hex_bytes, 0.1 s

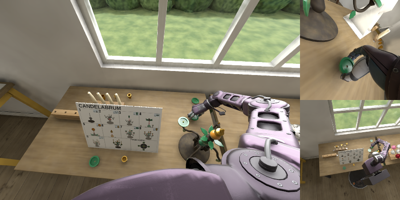R 301 664 325, 0 100 0, -98 0 -20, 49, tips 12 8 104, 20 69 106, 6 69 105, -8 34 49, -18 34 44. Base. Camera 697, 0 82 57, 100 0 0

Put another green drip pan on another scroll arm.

7D78886D58027FF7BC944800800800800800800800800800800800800800800800800800800
